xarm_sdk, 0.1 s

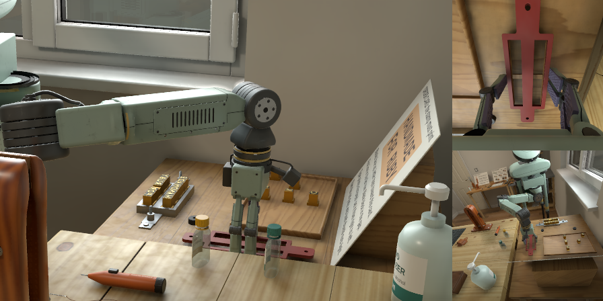R 694 -176 25, 0 0 -100, -22 -98 0, 76. Base. Camera 635 -1395 585, 1 95 -31, 100 0 4
arm.set_servo_cartesian([694.2, -175.6, 25.1, -180.0, -0.1, -12.6])
arm.set_gripper_position(535)
base.move(0.0, 0.0, 0.0)

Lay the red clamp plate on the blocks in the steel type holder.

arm.set_servo_cartesian([694.3, -175.7, 38.8, -180.0, -0.1, -12.6])
arm.set_gripper_position(466)
base.move(0.0, 0.1, 0.0)
